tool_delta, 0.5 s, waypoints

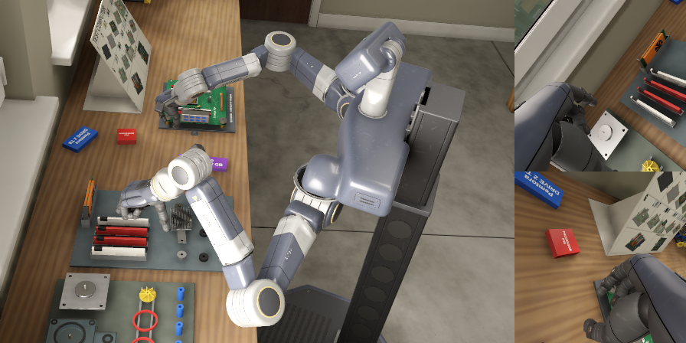R -134 1189 1540, 12 99 11, -72 1 69, 19, tips 15 23 124, 15 71 126, 6 43 74, -10 40 66, -21 40 60. L -141 1043 993, -1 100 0, 94 1 -35, 72, tips 15 13 123, 15 -106 123, 6 -43 74, -10 -40 66, -21 -39 59. Base. Camera 1293, 7 66 75, 99 -11 0

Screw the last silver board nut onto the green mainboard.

R608350485497507475499t500500500i500500500m500500500r500500499l500500500 L500500500500500500501t500500500i500499500m500500500r500500500l501500499 B500500500
